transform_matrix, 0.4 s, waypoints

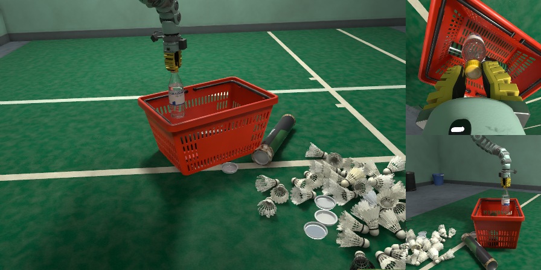R 44 235 393, 0 1 -100, -34 94 1, 24. Camera 1049 -671 783, -61 64 -46, 74 68 -3
matrix: -0.941 -0.337 -0.002 0.044 -0.337 0.941 0.012 0.235 -0.002 0.012 -1.000 0.393; gripper: 0.024

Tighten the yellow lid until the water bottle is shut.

matrix: -0.941 -0.338 -0.002 0.043 -0.338 0.941 0.014 0.236 -0.003 0.014 -1.000 0.352; gripper: 0.008
